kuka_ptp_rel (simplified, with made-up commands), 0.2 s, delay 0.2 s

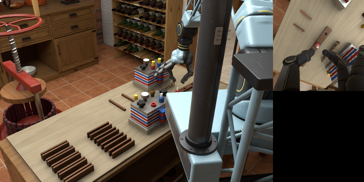R joints 7 52 12 99 -11 29 -62, 745 37 112, 1 7 -100, 32 94 7, 24, tips 0 -25 176, 30 125 157, 0 23 178, -30 124 157. Torso joints 685. Base. Camera -529 393 810, 86 -8 -51, -10 -99 -1

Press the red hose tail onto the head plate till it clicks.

PTP_REL {A1 0.02, A2 0.09, A3 0.00, A4 -0.07, A5 -0.01, A6 -0.02, A7 -0.02}
GRIP(24.3)
